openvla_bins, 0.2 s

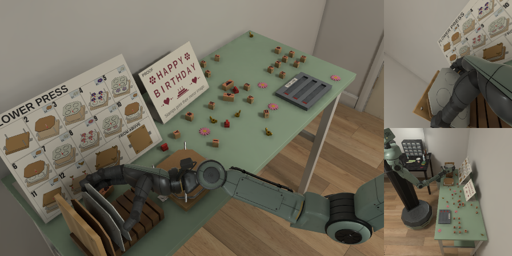R -203 178 818, -69 59 -43, -72 -47 51, 115, tips 21 -26 140, 27 138 142, 5 138 144, -16 137 139. Base. Camera 823, -1 -72 -69

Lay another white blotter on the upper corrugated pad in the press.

128 120 121 128 128 128 255 127 126 127 128 128 128 128 128 128 128 128 128 128 128 128
